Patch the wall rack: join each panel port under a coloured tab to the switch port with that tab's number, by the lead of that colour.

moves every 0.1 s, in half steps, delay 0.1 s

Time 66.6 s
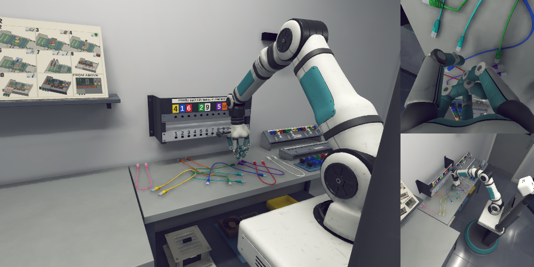C516 R549592477512599493551500586020t500479644i486504614m509513647r490513647l521508589e567481396

R506498498498490494500t500511493i521494524m496495490r504495490l481493539
R509500499494478487500t500510490i579475538m498497489r502497489l424475564
R508500502492474484500t500505490i623461512m500500489r500500488l374459541
R508500502492476481500t500497493m505506496r495506496l387462513
R510500500495476482500t500494497i563480477m504505496r496505496l429477484
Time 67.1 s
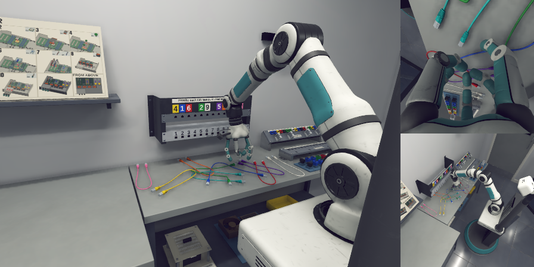C516 R550592478523597491537500593010t500487634i572476651m508511635r492510635l439480653e565483398

R511502498495474482500r497504498l475492486
R509500499495474482500i509497493l488496491
R509500499495476482500l490497492
R510502500497476481500
R510502500499474481500
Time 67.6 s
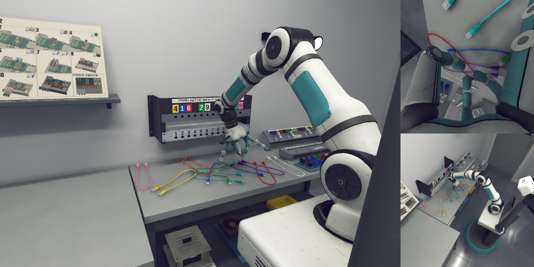C516 R553593478541591494515500599022t500481632i612464630m511515633r489515633l390464632e561485399

R510500500499474481500
R509500499499476484500
R506500498499486488500
hold
hold
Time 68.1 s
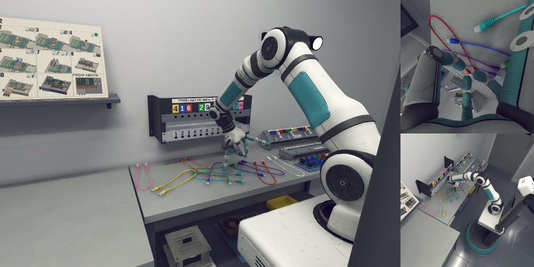C516 R555593478553584502497500600022t500481632i612464630m511515633r489515633l387464629e558486399

hold
Ri503499497
Ri493502506l512504510
Rl514504511
Rl518505513
Rl519506511
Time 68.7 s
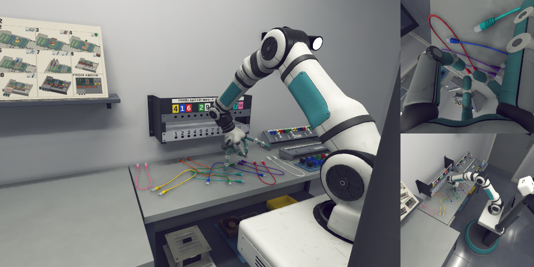C516 R555593478553584502497500600022t500481632i605466636m511515633r489515633l398467638e558486399

Rl519506510
Rl520507509
Rl520507507
Rl521507506
Rl521507504
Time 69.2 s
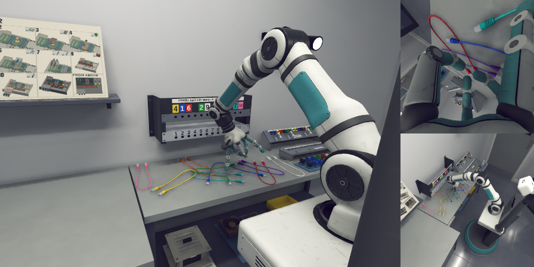C516 R555593478553585502497500600022t500481632i603466638m511515633r489515633l426476652e558486399

Rl521507502
Rl521507501
Ri505499496l521507499
Ri495502503l521507498
Ri493502505l520506496
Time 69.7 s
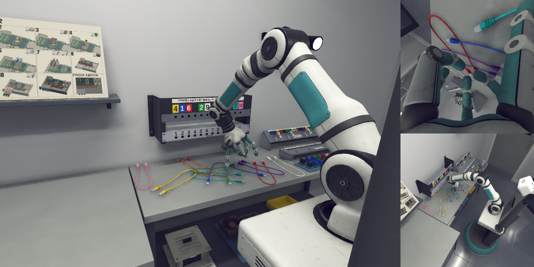C516 R555593478553585502497500600022t500481632i604466637m511515633r489515633l457486655e558486399

Ri481506511l520506495
Ri481506510l519506493
Ri480506509l519506492
Ri480507507l518506491
Ri479507506l517506490
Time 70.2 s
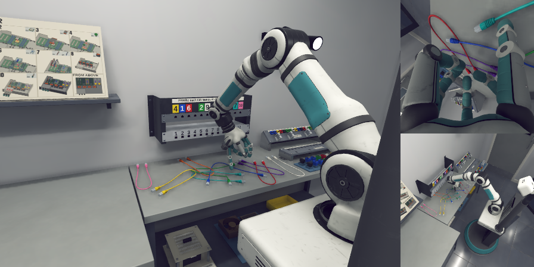C516 R555593478553584502497500600022t500481632i579474651m511515633r489515633l486495646e558486399

Ri479507504l516505488
Ri479507503l516505487
Ri479507501l515505486
Ri479507500l513504485
Ri479507498l512504485
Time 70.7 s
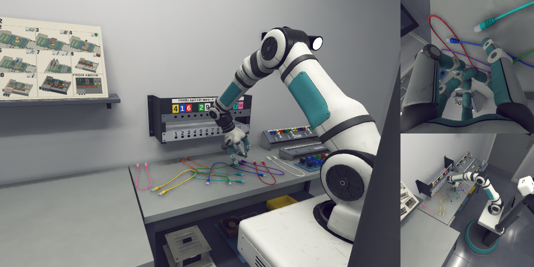C516 R555593478553585502497500600022t500481632i548484656m512516633r489515633l510503629e558486399

R503504498i479507497l508503487
R503524498i480506495l505502489
R502542499i480506494l503501491
R502532499i481506492l502501492
Ri481506491l501501493
